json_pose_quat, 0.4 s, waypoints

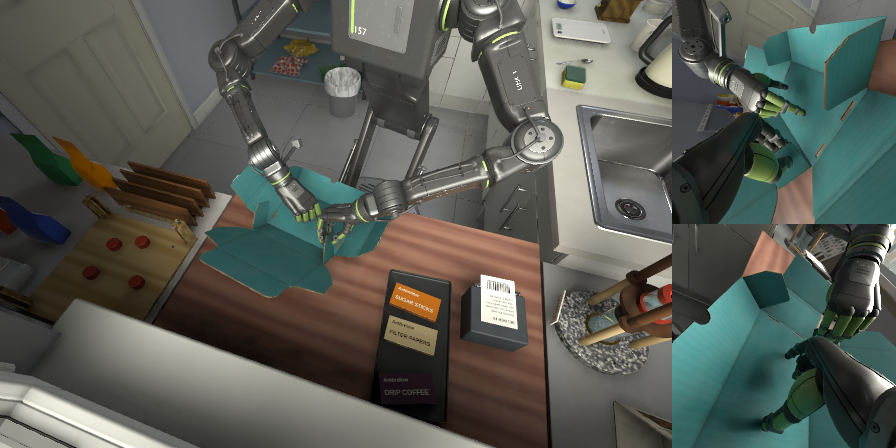R 447 -8 14, 1 2 -100, 10 99 2, 67, tips 14 -11 122, 15 98 126, 6 44 74, -10 40 66, -22 39 60. L 498 109 57, 46 -6 -88, 12 99 -1, 0, tips 13 -39 123, 21 -53 126, 3 -50 125, -12 -48 121, -27 -49 109. Base. Camera 851 351 770, -47 -30 -83, -53 85 -1
{"right": {"position": [0.447, -0.008, 0.014], "rotation": [0.005, 0.050, 0.999, 0.010], "gripper": 0.067, "thumb": [0.014, -0.011, 0.122], "index": [0.015, 0.098, 0.126], "middle": [0.006, 0.044, 0.074], "ring": [-0.010, 0.040, 0.066], "little": [-0.022, 0.039, 0.060]}, "left": {"position": [0.498, 0.109, 0.057], "rotation": [0.241, 0.058, 0.969, -0.017], "gripper": 0.000, "thumb": [0.013, -0.039, 0.123], "index": [0.021, -0.053, 0.126], "middle": [0.003, -0.050, 0.125], "ring": [-0.012, -0.048, 0.121], "little": [-0.027, -0.049, 0.109]}, "base": [0.000, 0.000, 0.000]}

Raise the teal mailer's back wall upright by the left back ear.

{"right": {"position": [0.445, -0.011, 0.003], "rotation": [0.002, 0.051, 0.999, 0.005], "gripper": 0.052, "thumb": [0.015, -0.008, 0.123], "index": [0.016, 0.091, 0.127], "middle": [0.006, 0.043, 0.075], "ring": [-0.010, 0.040, 0.067], "little": [-0.021, 0.040, 0.059]}, "left": {"position": [0.480, 0.106, 0.031], "rotation": [0.228, 0.071, 0.971, -0.018], "thumb": [0.020, -0.074, 0.104], "index": [0.019, -0.030, 0.115], "middle": [0.005, -0.040, 0.119], "ring": [-0.012, -0.045, 0.119], "little": [-0.028, -0.049, 0.109]}}
